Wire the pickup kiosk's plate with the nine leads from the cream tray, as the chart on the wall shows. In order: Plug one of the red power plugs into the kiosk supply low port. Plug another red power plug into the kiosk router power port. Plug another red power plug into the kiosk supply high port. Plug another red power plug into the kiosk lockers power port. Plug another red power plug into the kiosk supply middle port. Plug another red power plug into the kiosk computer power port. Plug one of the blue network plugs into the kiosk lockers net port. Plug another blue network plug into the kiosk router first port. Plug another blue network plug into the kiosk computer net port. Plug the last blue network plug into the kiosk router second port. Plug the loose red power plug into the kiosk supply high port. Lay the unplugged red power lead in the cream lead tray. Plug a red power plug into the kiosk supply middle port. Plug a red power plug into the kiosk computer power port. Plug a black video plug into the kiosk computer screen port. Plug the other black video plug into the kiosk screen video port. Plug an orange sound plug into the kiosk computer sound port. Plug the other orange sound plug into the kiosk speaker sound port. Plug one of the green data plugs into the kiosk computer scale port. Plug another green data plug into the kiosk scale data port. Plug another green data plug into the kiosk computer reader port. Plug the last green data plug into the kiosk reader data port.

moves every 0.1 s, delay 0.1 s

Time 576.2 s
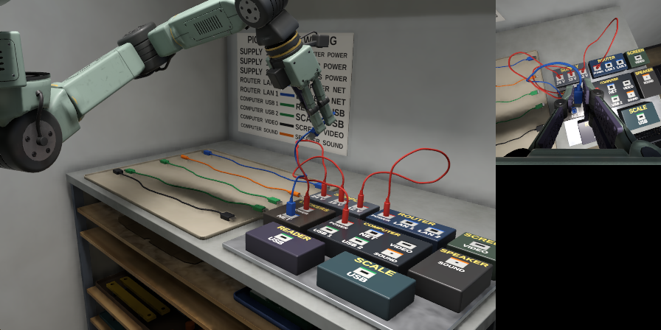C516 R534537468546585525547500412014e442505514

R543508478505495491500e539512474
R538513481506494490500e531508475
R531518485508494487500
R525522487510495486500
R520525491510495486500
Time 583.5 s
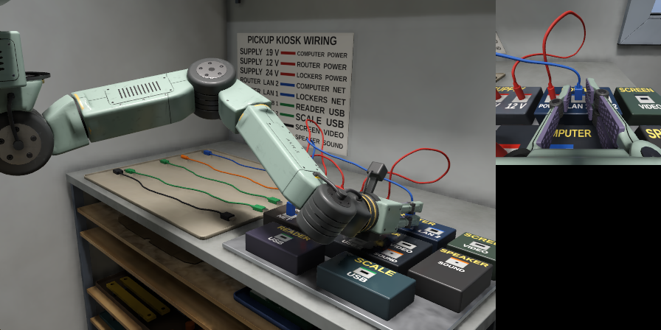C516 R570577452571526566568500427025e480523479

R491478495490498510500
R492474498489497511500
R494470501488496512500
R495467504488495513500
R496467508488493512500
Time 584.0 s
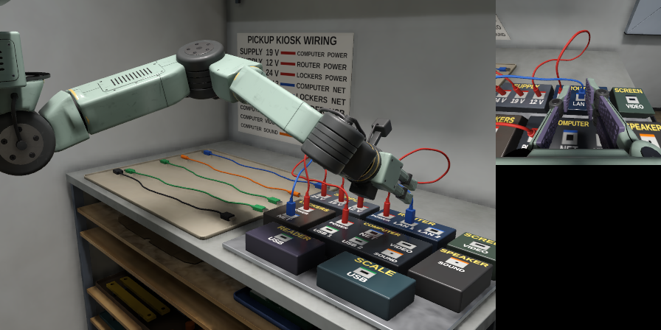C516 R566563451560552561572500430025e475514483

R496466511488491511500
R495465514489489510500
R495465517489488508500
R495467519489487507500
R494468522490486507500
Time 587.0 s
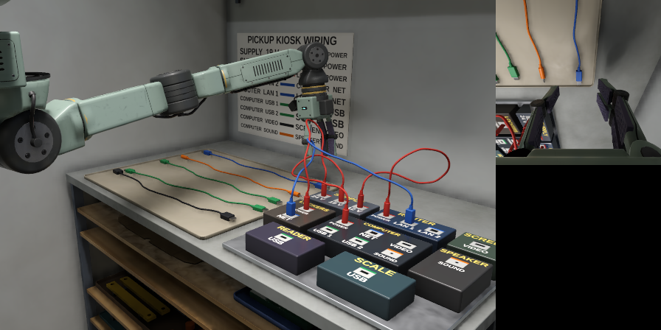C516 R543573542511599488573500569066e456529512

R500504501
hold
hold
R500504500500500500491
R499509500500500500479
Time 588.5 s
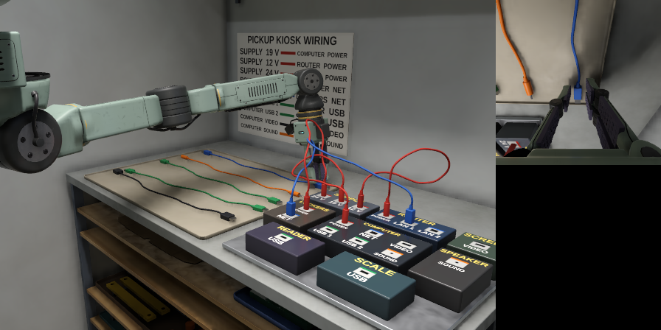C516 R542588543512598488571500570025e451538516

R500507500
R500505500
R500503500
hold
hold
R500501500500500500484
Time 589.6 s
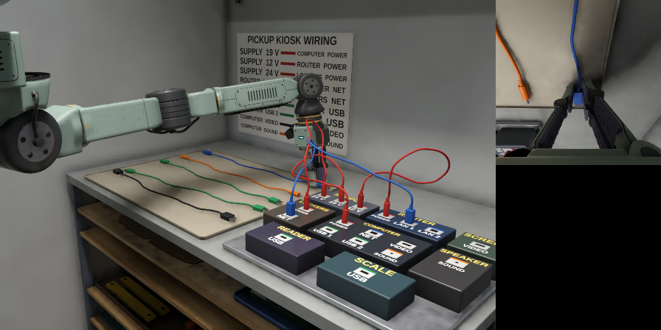C516 R542591543513598488571499570015e451539516

hold
R500500500500500501490
hold
hold
hold
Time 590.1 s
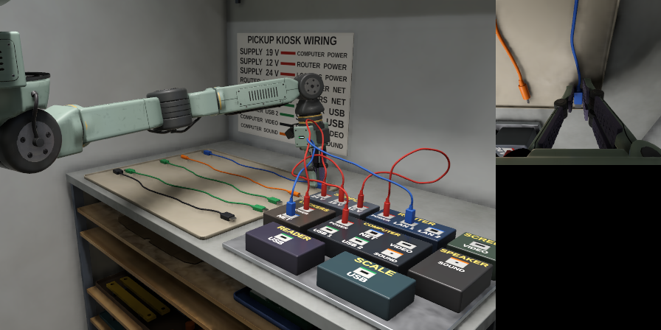C516 R542591543512599488571500570014e452539516

hold
R499492500500502500500
R499484501501504501500
R499474501502507502500
R499470501504509503500
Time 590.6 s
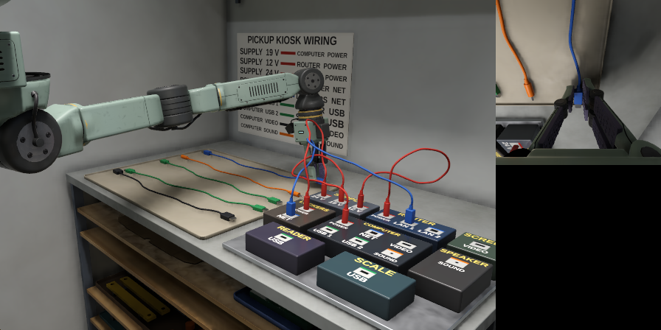C516 R542587543511599488574500567014e452537515

R499466501506511504500
R499464500507512505500
R500462499508514506500
R500461498509515506500
R501459495511515506500
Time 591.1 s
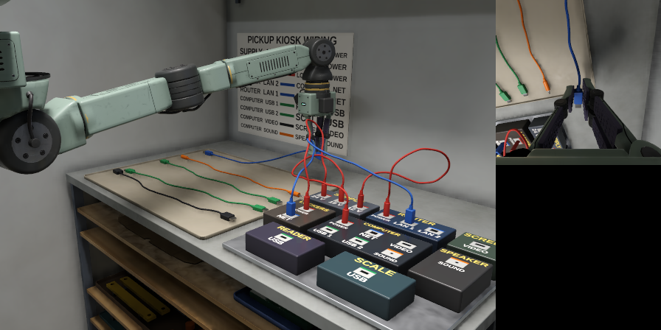C516 R541568543501600499587500549014e459526508

R502459491511514505500
R503458487511515504500
R503458483511515504500
R504462481512515503500
R506468479511515502500
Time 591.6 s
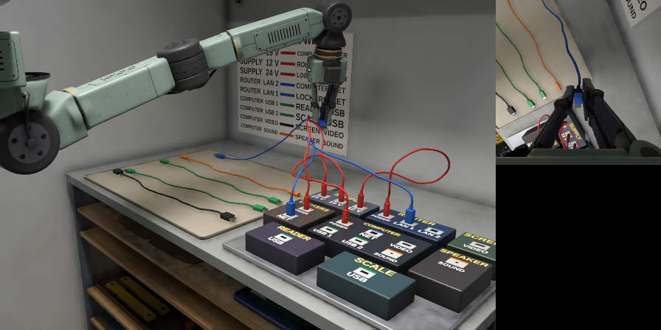C516 R543546537495598520597500524014e463513500

R507477477511514502500e496490499
R508483475512514501500
R509488472512514500500
R508491471511513500500
R507494466510512500500
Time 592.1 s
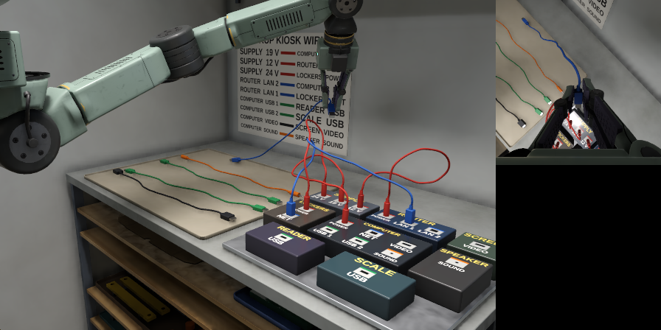C516 R547535524501591541600500497014e460506500

R506497462509512499500
R503500457508510499500
R501502452507509499500
R501503448506509499500
R500504448506508499500
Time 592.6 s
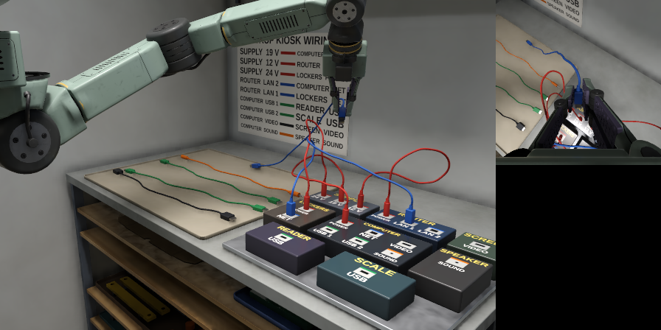C516 R549535501512583555597500478014e459503499

R499505447506508498500
R500505447506508498500
R500505448505508498500
R500505447506508498500
R500508453507509497500
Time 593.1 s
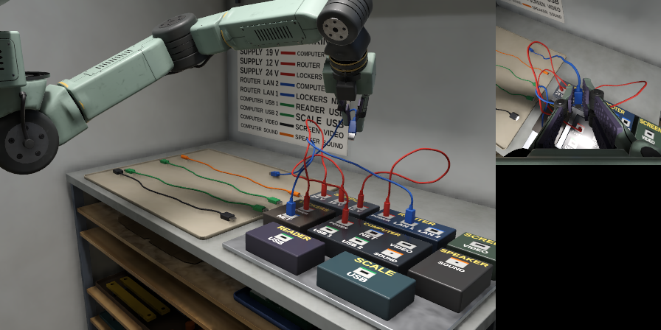C516 R549537473524576561593500463014e464501493

R500511458508509496500
R500517466509510495500
R500520473510511495500
R500524479510511494500
R501526481511512492500
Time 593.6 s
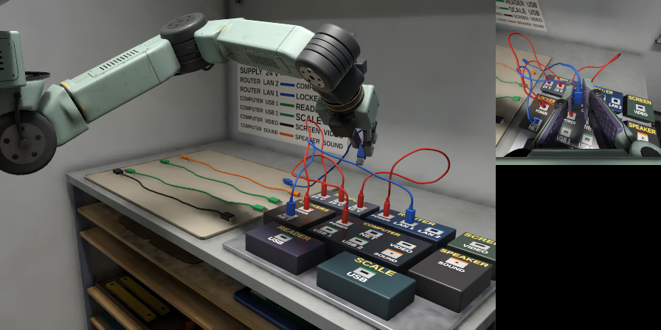C516 R550545454542562567585500447014e469501485

R501527483511512491500
R501527482511512491500
R501526484510510491500
R502525487510509491500
R503524490509507491500
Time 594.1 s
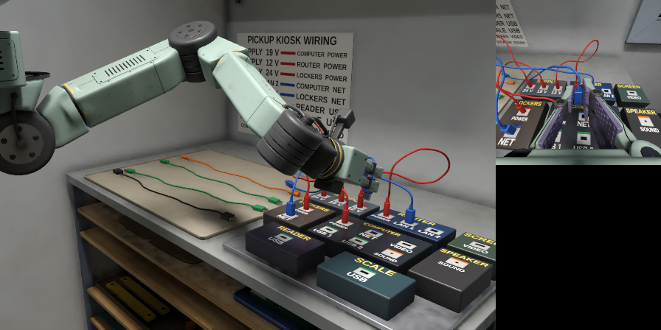C516 R550559445563539567572500431014e473505481

R504521493508505491500
R504517496506502493500
R504514498505501495500
R503508500503500497500
hold
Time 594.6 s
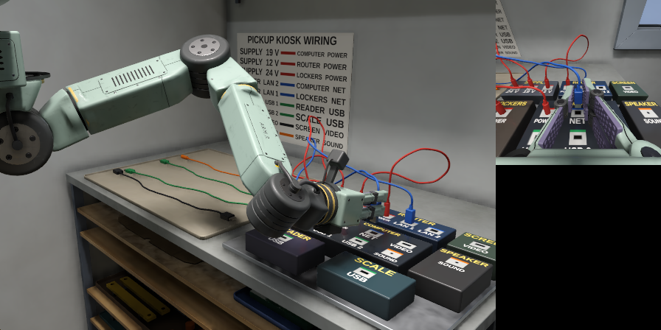C516 R552569442571522566568500427014e478512476

hold
hold
R500503500
R500507500
R500509500
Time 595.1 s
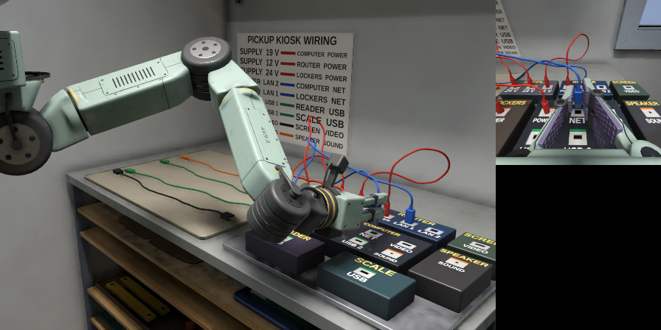C516 R552570442571522567568500427014e479513475

R500508500
R500506500
R501504500
R501503501
R501503501
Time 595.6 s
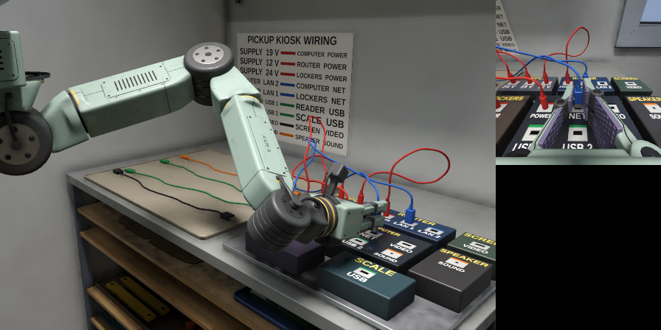C516 R553573442571522567568500427014e480515475

R500504500
R499504499
R498505499
R499507499499500501500
R499506499
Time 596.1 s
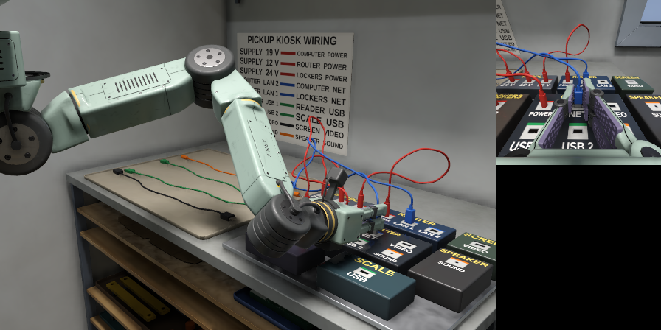C516 R553575443571521567568500427014e480517474

R499504499
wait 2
R499506499499500502500
R499508499
R499510499498500503500
R500511500
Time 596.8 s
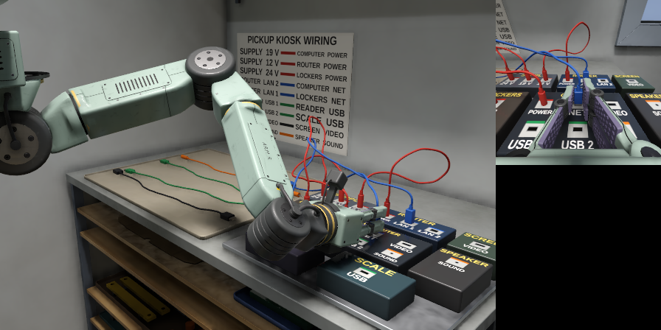C516 R553576443571521567568499427014e480518474

R500512500e500500500
R500514500498501503500e500497497
R500512500e500495496
R501514500498500504500e500497498
Re500499499
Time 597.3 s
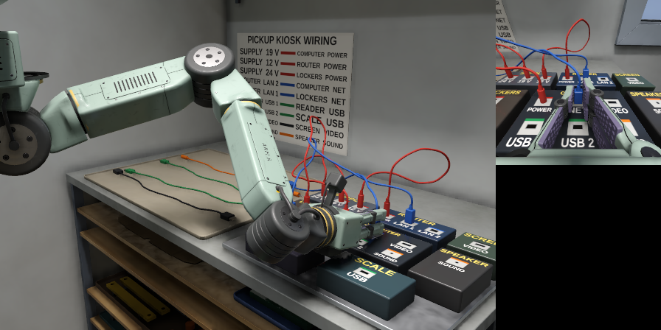C516 R552577442572521567568499427014e481516473

R501515501
hold
hold
R500509500499501503500
R500504500500501502500
R500501500
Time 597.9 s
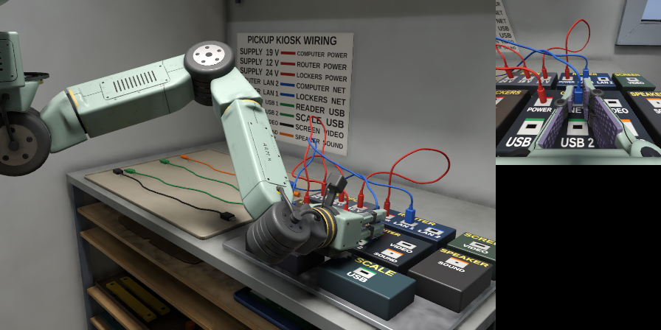C516 R552577442571521567568499427014e481515472

R499499500500500501500
R499498500
hold
hold
R500500500
R500501500500500500511
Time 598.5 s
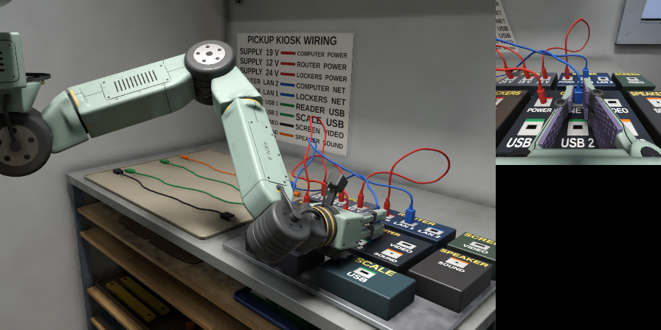C516 R553577442571522567568500427014e480515472

hold
hold
R500500500
R499499499
R496497496498500502500
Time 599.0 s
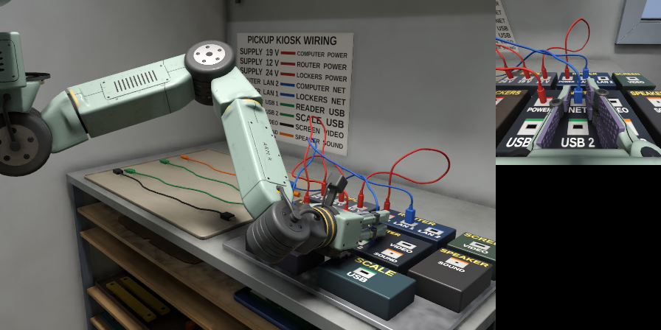C516 R552577442571522567568500427025e480515472

R492494493496500505500
R490488492494501507500
R489483492492502509500
R490477495490503511500
R493473498489504513500e481483527
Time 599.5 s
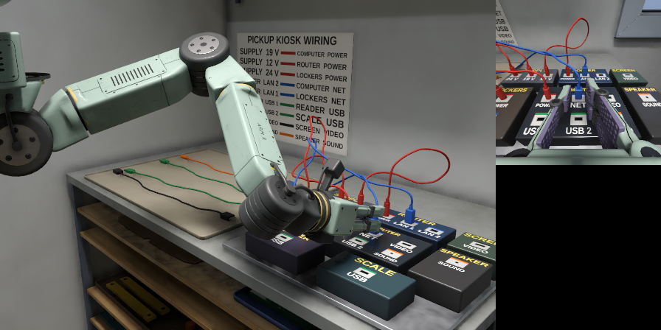C516 R548573439570534563567500426025e477510475

R495470502489506514500e479491534
R496469504489508514500e479501537
R497469508490510513500e478506537
R498469511492511512500e477505534
R498470514494513511500e478511533
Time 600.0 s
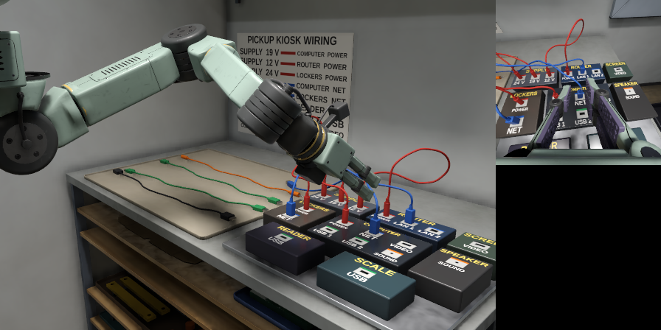C516 R545557440565561545557500418025e466506493

R498471515495515510500e478513532
R498471517495516510500
R497472518496516510500
R496475519497516510500
R496478523497516509500
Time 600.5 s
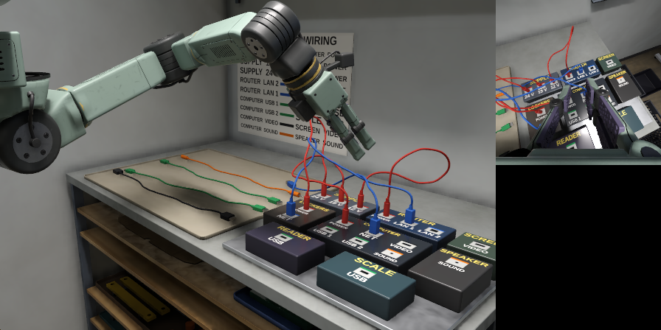C516 R544541448560577521533500406025e454510507

R496484528498517509500
R495489534499517509500
R494496539500517509500
R493500542500518508500
R493502544501518508500e483508513
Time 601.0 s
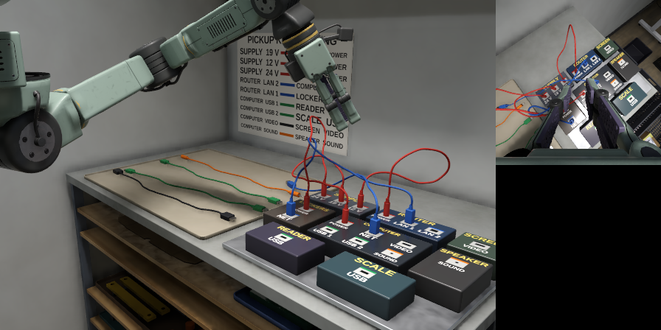C516 R541533464550587501502500400025e445514516

R492502545502518508500
R492502545502518509500
R493502544502518508500
R493502544503517508500
R492501544504517507500
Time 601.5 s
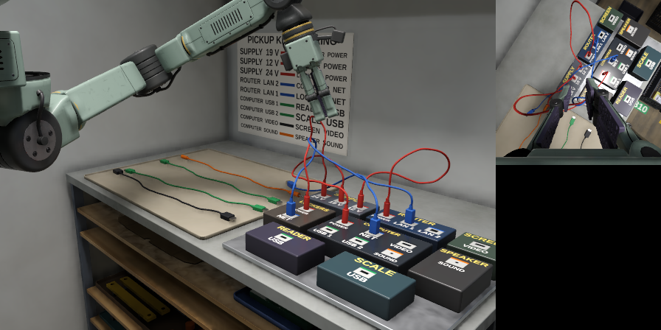C516 R536534488534593488469499405025e439517520

R492501545505518507500
R492502546505518507500e503486495
R493502545505518507500e504484493
R493502543506517507504
R494506538507517506500
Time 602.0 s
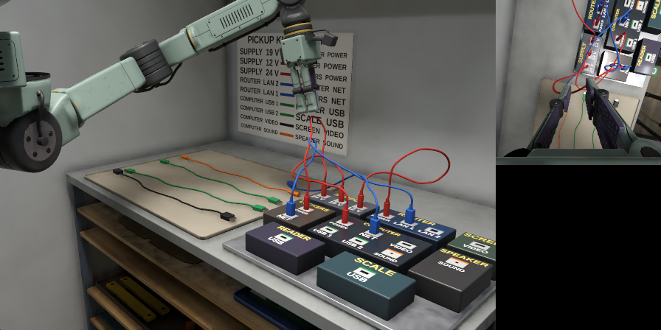C516 R532535512517598486440499420025e439513519

R495510532507518505512
R496515527507518505500
R497520519507518505514
R498524515508518505500
R498525513508517504515e499504502
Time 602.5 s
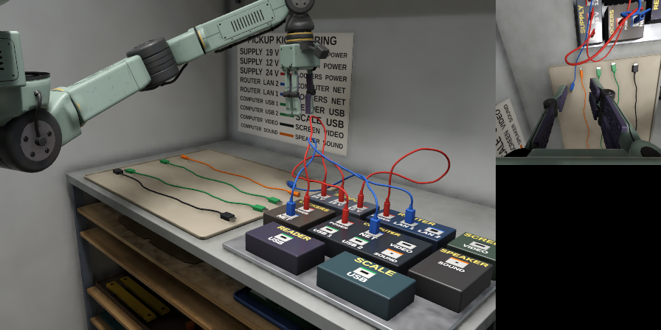C516 R529541528504600494417500444041e444513516

R498525512508518503500
R497525512508518503513
R498526512507517502500
R498529512507517502507
R498529513506517501500
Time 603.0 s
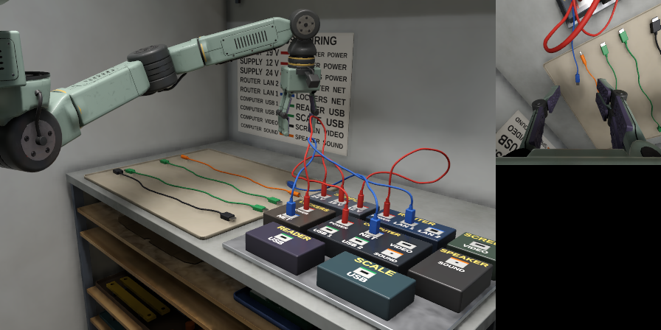C516 R528555534498600507404500473063e442517518

R498529512506516501500
R499527511504513500500
R499522509503509500500
R499513505502505500500
hold
